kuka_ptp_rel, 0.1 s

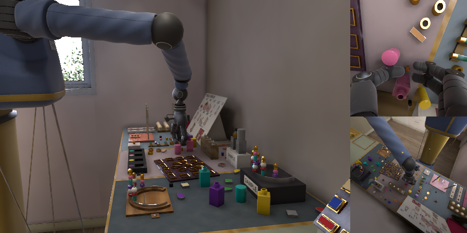R joints 84 27 -108 96 -69 -7 63, 737 -77 36, 0 2 -100, -11 99 2, 16, tips 0 -20 159, 15 18 160, -15 18 160. Torso joints 805. Camera 385 -1392 393, 24 96 -15, 97 -24 -1

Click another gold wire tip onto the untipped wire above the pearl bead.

PTP_REL {A1 0.23, A2 -0.10, A3 -0.31, A4 0.03, A5 0.21, A6 0.17, A7 0.13}
GRIP(15.7)
SET_torso({t1 -1.3})
